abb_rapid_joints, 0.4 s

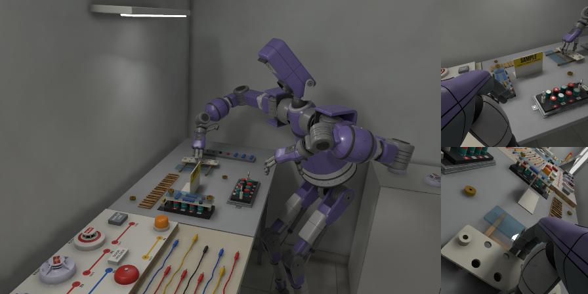R joints 109 90 -102 106 118 -43 -59, 414 -355 850, 1 2 -100, 56 83 2, 53, tips 15 11 124, 24 79 125, 7 79 125, -10 40 59. L joints 116 96 -73 115 130 -74 -13, 361 297 1062, -27 -32 -91, -76 65 0, 96, tips 15 12 123, 21 -106 124, 4 -106 125, -13 -107 122. Torso joints 397. Base. Camera 1111 1274 1582, -42 -84 -35, -90 43 5
T_ROB_R: MoveAbsJ [109.3,89.6,-101.9,105.6,118.2,-43.4,-58.6], vmax, fine, tool0;
T_ROB_R: g_MoveTo 53.3;
T_ROB_R: Set_thumb [15.4,11.0,124.1];
T_ROB_R: Set_index [24.0,79.2,125.2];
T_ROB_R: Set_middle [6.8,79.2,125.3];
T_ROB_R: Set_ring [-9.9,40.2,59.4];
T_ROB_L: MoveAbsJ [115.8,95.8,-73.0,114.9,129.5,-73.6,-13.1], vmax, fine, tool0;
T_ROB_L: g_MoveTo 96.0;
T_ROB_L: Set_thumb [15.0,12.0,123.1];
T_ROB_L: Set_index [21.1,-105.7,124.2];
T_ROB_L: Set_middle [4.0,-106.2,125.3];
T_ROB_L: Set_ring [-12.5,-106.9,121.5];
Set_torso [396.7];
Set_base [0.0,0.0,0.0];

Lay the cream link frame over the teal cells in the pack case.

T_ROB_R: MoveAbsJ [110.4,89.9,-100.2,107.4,117.4,-46.3,-57.5], vmax, fine, tool0;
T_ROB_R: g_MoveTo 38.3;
T_ROB_R: Set_thumb [15.8,25.7,122.8];
T_ROB_R: Set_index [23.4,72.1,124.6];
T_ROB_R: Set_middle [6.6,71.1,123.6];
T_ROB_R: Set_ring [-9.9,41.6,56.8];
T_ROB_L: MoveAbsJ [115.8,95.8,-73.0,114.9,129.5,-73.6,-13.2], vmax, fine, tool0;
Set_base [0.0,0.1,0.0];
